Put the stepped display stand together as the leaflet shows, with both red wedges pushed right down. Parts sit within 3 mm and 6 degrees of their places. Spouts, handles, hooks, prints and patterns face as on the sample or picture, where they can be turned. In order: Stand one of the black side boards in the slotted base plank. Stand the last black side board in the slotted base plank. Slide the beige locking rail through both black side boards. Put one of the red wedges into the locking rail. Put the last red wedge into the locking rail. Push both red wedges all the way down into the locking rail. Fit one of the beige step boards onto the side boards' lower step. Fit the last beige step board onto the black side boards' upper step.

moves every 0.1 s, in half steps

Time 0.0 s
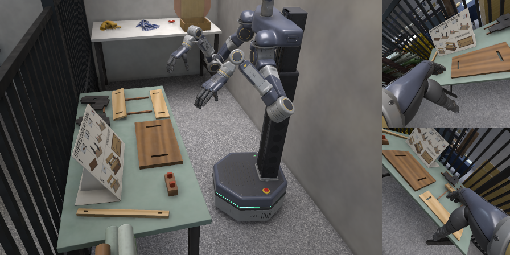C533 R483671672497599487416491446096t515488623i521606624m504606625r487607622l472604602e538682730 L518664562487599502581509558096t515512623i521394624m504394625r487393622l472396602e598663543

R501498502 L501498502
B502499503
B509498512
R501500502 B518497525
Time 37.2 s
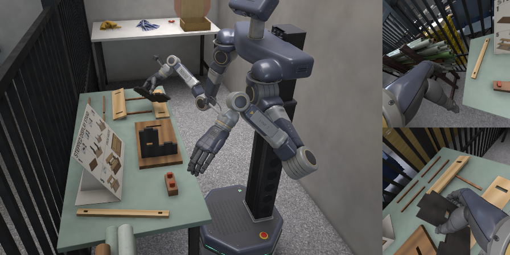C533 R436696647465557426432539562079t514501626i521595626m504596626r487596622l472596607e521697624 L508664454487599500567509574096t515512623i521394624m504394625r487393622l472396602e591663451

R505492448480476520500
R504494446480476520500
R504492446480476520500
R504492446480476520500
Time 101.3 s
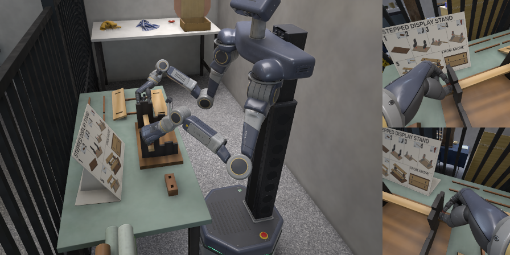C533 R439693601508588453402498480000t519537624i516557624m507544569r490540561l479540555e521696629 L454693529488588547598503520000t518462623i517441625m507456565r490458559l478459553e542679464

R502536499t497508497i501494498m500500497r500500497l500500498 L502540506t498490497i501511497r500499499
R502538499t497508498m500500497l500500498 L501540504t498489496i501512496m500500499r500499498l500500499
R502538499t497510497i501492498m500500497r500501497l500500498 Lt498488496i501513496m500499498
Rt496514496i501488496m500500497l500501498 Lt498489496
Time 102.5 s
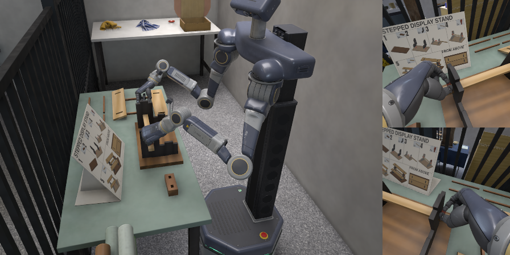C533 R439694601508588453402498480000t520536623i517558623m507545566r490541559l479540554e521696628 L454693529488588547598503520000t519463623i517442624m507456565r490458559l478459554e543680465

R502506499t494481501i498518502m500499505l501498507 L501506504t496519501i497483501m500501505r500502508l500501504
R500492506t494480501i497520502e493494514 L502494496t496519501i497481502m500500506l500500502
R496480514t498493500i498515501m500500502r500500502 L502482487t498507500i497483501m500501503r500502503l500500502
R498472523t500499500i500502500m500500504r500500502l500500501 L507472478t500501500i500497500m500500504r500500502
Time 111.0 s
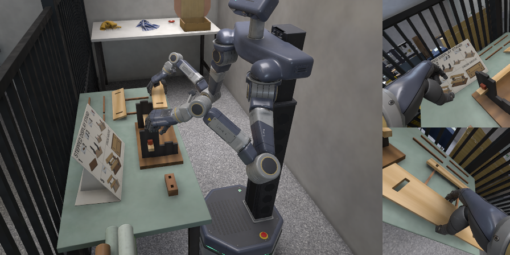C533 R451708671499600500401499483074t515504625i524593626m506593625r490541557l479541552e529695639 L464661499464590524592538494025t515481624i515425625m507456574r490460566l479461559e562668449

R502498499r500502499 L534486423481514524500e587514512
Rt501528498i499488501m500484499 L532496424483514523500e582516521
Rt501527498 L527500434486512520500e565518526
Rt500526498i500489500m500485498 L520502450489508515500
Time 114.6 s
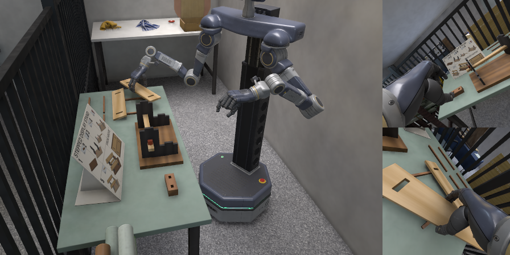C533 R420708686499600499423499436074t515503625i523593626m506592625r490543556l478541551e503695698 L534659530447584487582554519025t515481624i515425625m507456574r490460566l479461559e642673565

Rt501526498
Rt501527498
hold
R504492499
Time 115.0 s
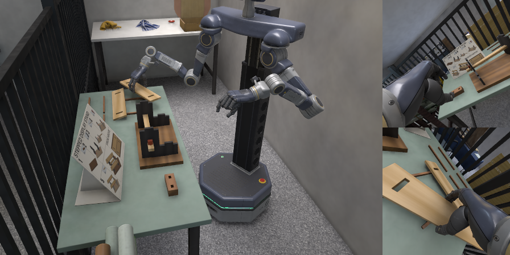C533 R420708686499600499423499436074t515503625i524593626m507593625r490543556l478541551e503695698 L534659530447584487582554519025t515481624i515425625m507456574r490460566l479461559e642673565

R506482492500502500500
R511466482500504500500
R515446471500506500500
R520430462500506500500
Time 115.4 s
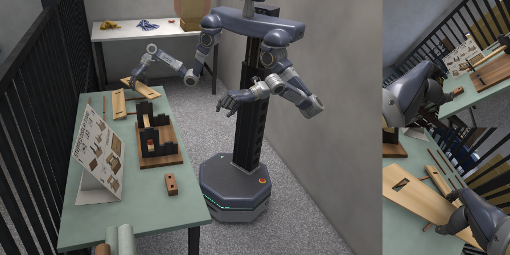C533 R421701683499600500421499438074t515503625i524593626m507593625r490543556l478541551e502694697 L534659530447584487582554519025t515481624i515425625m507456574r490460566l479461559e642673565

R524418455500508500500
R526412454500508500500
R526412454500508500500
R526414451500508500500
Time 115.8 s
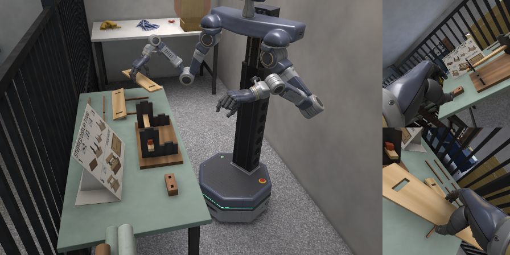C533 R426683672499600500418499443074t515503625i524593626m507593625r490543556l478541551e494691697 L534659530447584487582554519025t515481624i515425625m507456574r490460566l479461559e642673565

R528420447500510500500
R531434441500510500500
R536454432500508500500
R541472422500508500500e473484478
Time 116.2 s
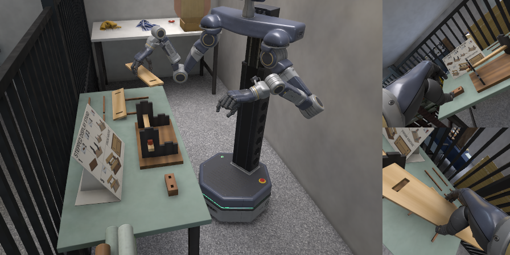C533 R433669659499600501414499449074t515503625i524593626m507593625r490543556l478541551e484685693 L534659530447584487582554519025t515481624i515425625m507456574r490460566l479461559e642673565

R543486415500508500500e478484490
R546494412500508500500e475480495
R546498410500508500500e466472498
R546498410500510500500e454460495
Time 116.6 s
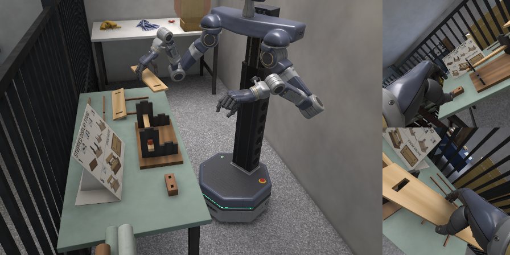C533 R442667640498600502411499454074t515503625i524593626m507593625r490543556l478541551e478681692 L534659530447584487582554519025t515481624i515425625m507456574r490460566l479461559e642673566

R546498410497510500500e445448489
R547498411497510500500e443438478
R547498411499508498500e443430462
R547496408499508498500e448426447
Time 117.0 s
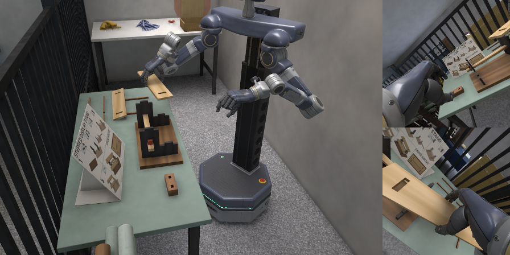C533 R452667620498600502408499460074t515503625i524593626m507593625r490543556l478541551e466668687 L534659530447584487582554519025t515481624i515425625m507456574r490460566l479461559e642673565

R546496410500510500500e456426432
R546500412498510501500e473436423
R544508414497508500500e490456419
R544520416499508498500e500466421
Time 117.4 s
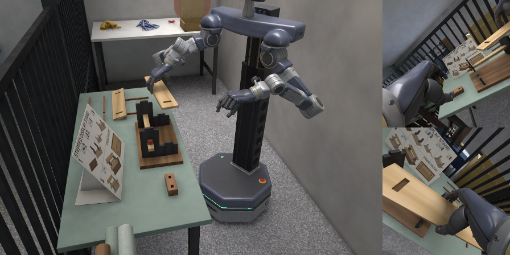C533 R462668600498600502406499467074t515503625i524593626m507593625r490543556l478541551e459654670 L534659529447584487582554519025t515481624i515425625m507456574r490460566l479461559e642673566

R540536425500508500500e500460433
R536548432500510500500e501456443
R534560436497510500500e509470444
R531566438497508500500e521498445
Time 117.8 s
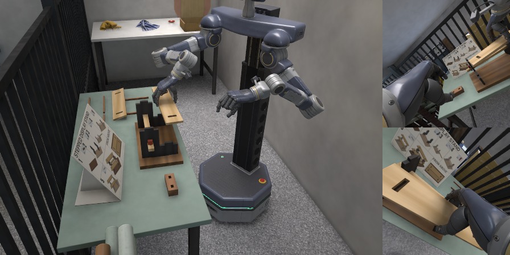C533 R470679583498600503404499473074t515503625i524593626m507593625r490543556l478541551e460646656 L534659529447584487582554519025t515481624i515425625m507456574r490460566l479461559e642673566

R525566444500508500500e530520447
R516560451500506500500e530520455
R502550463498504501500
R490536477
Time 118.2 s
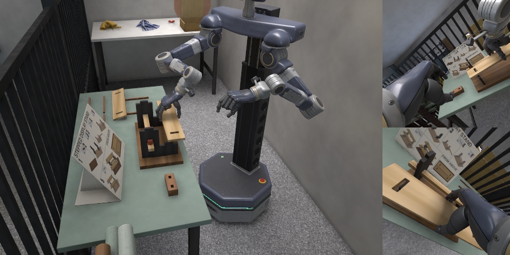C533 R473693572498600503402499478074t515503625i524593626m507593625r490543556l478541551e466650647 L534659529447584487582554519025t515481624i515425625m507456574r490460566l479461559e642673566

R486520491
R489508499
hold
hold
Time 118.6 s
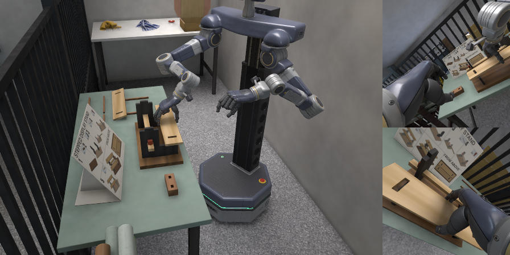C533 R471696570498600503402499478074t515503625i524593626m507593625r490543556l478541551e467651647 L534659529447584487582554519025t515481624i515425625m507456574r490460566l479461559e642673566

hold
hold
R500498503
hold
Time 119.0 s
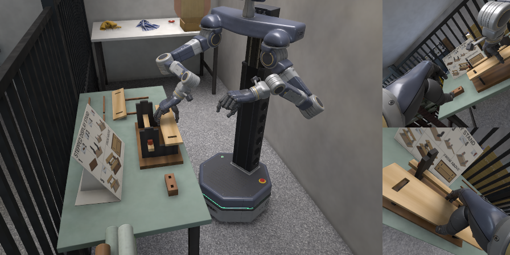C533 R471696570498600502402499478074t515503625i524593626m507593625r490543556l478541551e467651647 L534659529447584487582554519025t515481624i515425625m507456574r490460566l479461559e642673566

R498498504
hold
R501496504t502526498
hold
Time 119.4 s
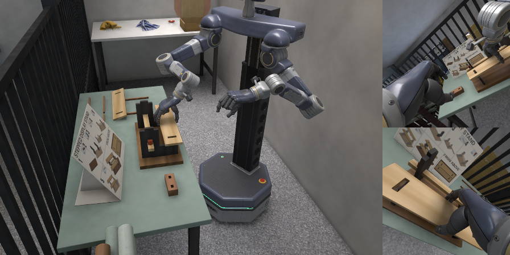C533 R471696571498600503402499478074t515503625i524593626m507593625r490543556l478541551e467651647 L534659529447584487582554519025t515481624i515425625m507456574r490460566l479461559e642673566

R500498503500502500500
R497500503
R496500501
R490502501499500498500t501525499i499489501m499486499
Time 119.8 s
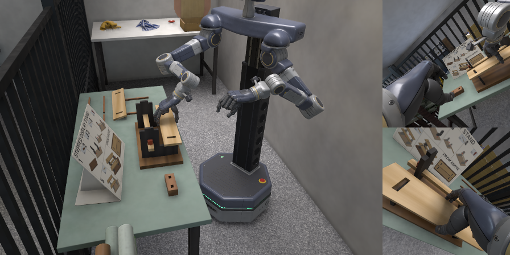C533 R471696571498600503402499479074t516503625i524593626m507593625r490543556l478541551e467651647 L534659529447584487582554519025t515481624i515425625m507456574r490460566l479461559e642673566

R487504501t501524499
R487506501499502498500t501525499
R490506501t501528498i499487500m500484498
R493504501t501530497i499487500m500484498
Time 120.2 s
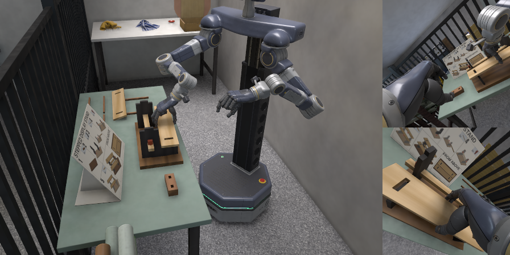C533 R468698570499600502402500480074t516503625i523593626m506592625r490543556l478541551e466652648 L534659529447584487582554519025t515481624i515425625m507456574r490460566l479461559e642673566

R496502501t501532497i499486501m500483498
Rt501531497
Rt500529497i499487501m500484498
hold
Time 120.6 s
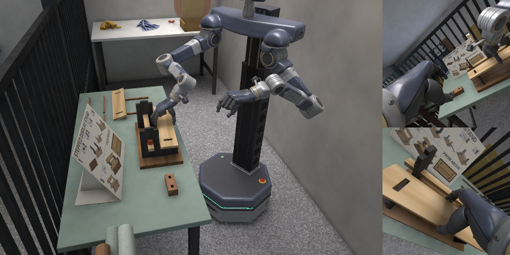C533 R467699570499600502402500480074t516503625i523593626m506592625r490543556l478541551e467652648 L534659529447584487582554519025t515481624i515425625m507456574r490460566l479461559e642673566

hold
R500498503497500500500
R500496503t500528498i500488500
R501496504494498500500t500526498m500485498
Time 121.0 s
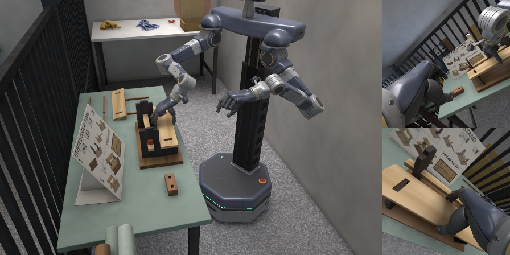C533 R467699570499600501402499480074t515503625i523593626m506592625r490543556l478541551e466653648 L534659529447584487582554519025t515481624i515425625m507456574r490460566l479461559e642673566

R501494504492498499500t500525499i500489501m500486499
R498496504493498498500t500523499i500490501m500487499
R500496503494498500500t500522499i499491501m500488499
R500500503494498500500t500524499m500487499
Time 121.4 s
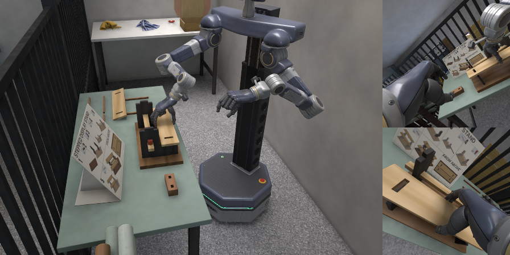C533 R467698570500600496402499478075t515503624i524592626m506592625r490543556l478541551e465654651 L534659529447584487582554519025t515481624i515425625m507456574r490460566l479461559e642673566

R500504503t501527498i499489500m500486498
R500508503
R500508503m500485498
R501506504t501526499m499486499e498498501
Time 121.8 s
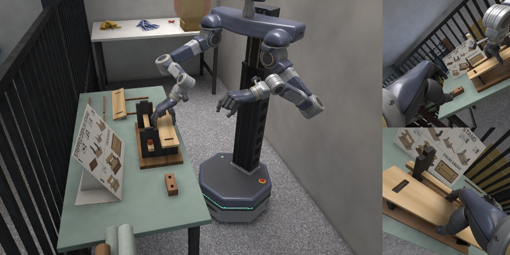C533 R467700570500600495402499478074t515503624i524592626m506592625r490543556l478541551e466655652 L534659529447584487582554519025t515481624i515425625m507456574r490460566l479461559e642673566

R500502506t500524499i500491501m499487499e497496503
R500500506t500523499m500488499e498498501
hold
R500502503501500502500
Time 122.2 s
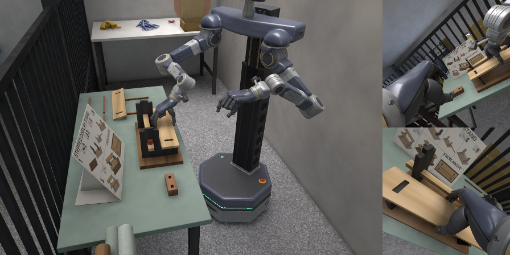C533 R467701570500600495402499478075t515503624i524593626m506592625r490543556l478541551e465654653 L534659529447584487582554519025t515481624i515425625m507456574r490460566l479461559e642673566

R500504503503500500500t500524499m500487499
R501504502503500500500
R501504502504500502500
R501506502
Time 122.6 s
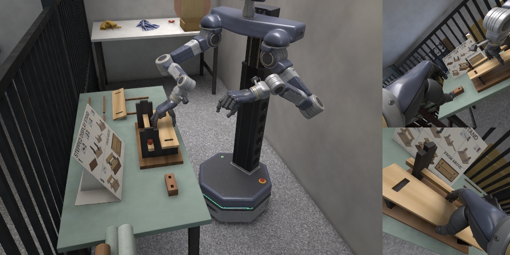C533 R467702570499600497402499478075t515503624i524593626m506592625r490543556l478541551e466654651 L534659529447584487582554519025t515481624i515425625m507456574r490460566l479461559e642673566

R501506502503498500500
R501506502
Rt500525499i499489501m500486499
R500500503
hold
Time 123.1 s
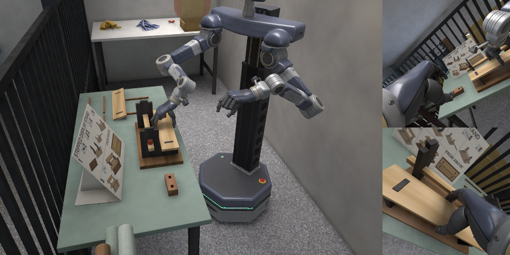C533 R467703570499600499403499478075t515503625i523593626m506592625r490543556l478541551e466655651 L534659529447584487582554519025t515481624i515425625m507456574r490460566l479461559e642673566

Rt500527498i500488500
Rt500528498m500484499
R500502503t500522499i500490500m500488499
R501500502t500507501i500497501m500496500
Rt500499500i500501500m500501500
Rt500498500i500502501m500502500
R500498503t500497500i500503500m500503500
R500490503t500496500i500504500m500504500
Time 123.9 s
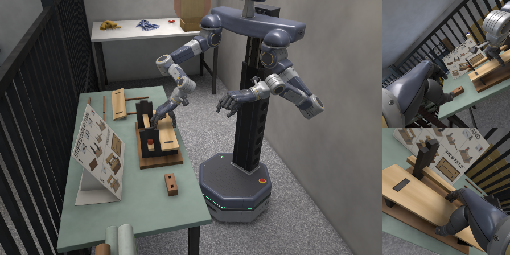C533 R467703570499600499403499478081t515500625i524596626m506595625r490543556l478541551e466655651 L534659529447584487582554519025t515481624i515425625m507456574r490460566l479461559e642673566

R498478504t500493500i500505499m500506500r500498504l500500503
R494462511i500503500r500499503l500499503
R486446520i500501500m500502500r500498507l501498506e482476513
R474434534500500497500r500500504l500499504e476470527
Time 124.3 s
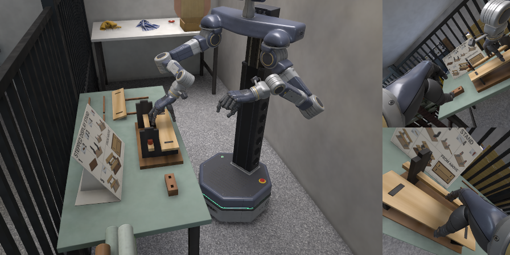C533 R465694573499600499403499477092t515493624i524599626m506600625r490541561l479540556e464652652 L534659529447584487582554519025t515481624i515425625m507456574r490460566l479461559e642673566

R464426547i500500499r500500504l500500503e472470541
R458424555502500496500r500500502l500500502e471470549
R452426561502500496500r500500502e474470552
R447434565502500496500i500501500e476472558
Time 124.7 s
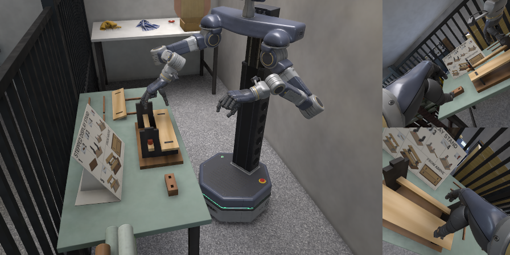C533 R455678584502600499403502478092t515493624i524600625m506600625r490541564l478540558e458645662 L534659529447584487582554519025t515481624i515425625m507456574r490460566l479461559e642673566

R446446569500500494500r500500502l500500501e480480565
R443464574500500494500r500499501e485490574
R438480581502500496500e492498579
R435492584502500496500r500499501l501499501e499506584
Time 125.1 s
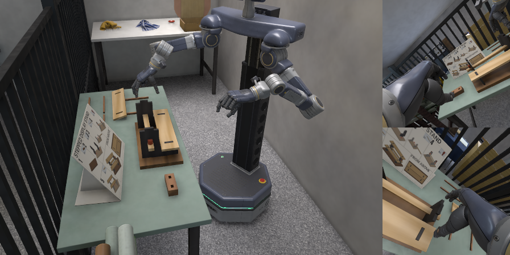C533 R442671601506600500403506478092t515493624i524600625m506600625r490540566l478540559e455643679 L534659530447584487582554519025t515481624i515425625m507456574r490460566l479461559e642673565

R433498585502500496500e504508581
R433500585502500496500e509506580
R433498585502500496500e512504575
R433498585502500496500e515504569
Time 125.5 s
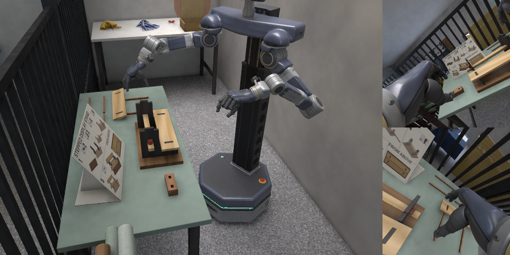C533 R427671619509600501403509477092t515493624i524600625m506600625r490540566l479539560e456644697 L534659530447584487582554519025t515481624i515425625m507456574r490460566l479461559e642673566

R432500586502502496500e517504562
R433500585e517500556
R432500583500500497500
R435504581502500496500
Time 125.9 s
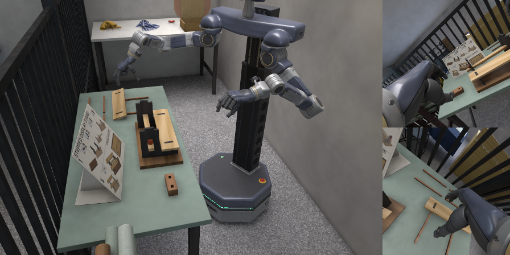C533 R412672637513599502403513478092t515493624i524600625m506600625r490540566l479539560e460645710 L534659530447584487582554519025t515481624i515425625m507456574r490460566l479461559e642673565

R440516577502500496500
R446534569500500497500e517512528
R453554562500500497500e518518524
R460572554502500496500e517528514
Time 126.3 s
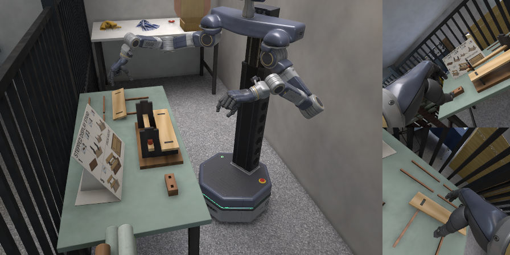C533 R401681652516599503404516478092t515493624i524600625m506600625r490540566l479539560e464647716 L534659530447584487582554519025t515481624i515425625m507456574r490460566l479461559e642673565

R463584549e517534507
R466590546502500496500e515534502
R466588543e513532497
R469582540502500499500e510528494
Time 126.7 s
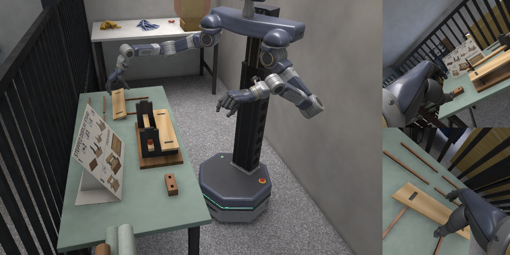C533 R393700662519598504404519478092t515493624i524600625m506600625r490540566l479539560e468654717 L534659530447584487582554519025t515481624i515425625m507456574r490460566l479461559e642673565

R473572536502500499500e506520492
R481550527
R489532518500500500500
R495514507
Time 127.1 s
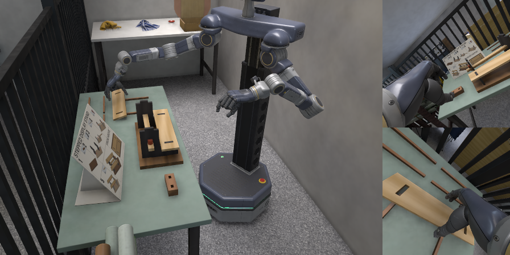C533 R389711667520598504405521478092t515493624i524600625m506600625r490540566l479539560e469658715 L534659530447584487582554519025t515481624i515425625m507456574r490460566l479461559e642673566

R498502501500502500500
hold
R503496500500500500500
R503498500
R503506500
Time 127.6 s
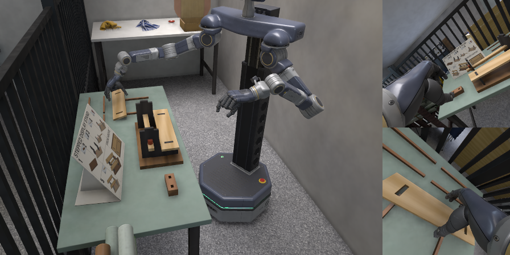C533 R389711667521598504405521478092t515493624i524600625m506600625r490540566l479539560e468658715 L534659530447584487582554519025t515481624i515425625m507456574r490460566l479461559e642673566

R503514500
R503524497
R503532497
R503534500501500502500
